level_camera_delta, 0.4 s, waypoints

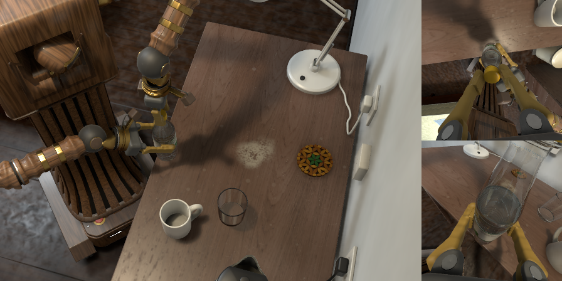R -126 1241 706, 86 44 26, 29 0 -96, 56. L -127 1113 705, 0 100 0, -15 0 -99, 30. Camera 1332, 0 87 49, 100 0 0

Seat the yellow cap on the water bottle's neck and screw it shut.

R500499498500502500496 L500501500500498500512
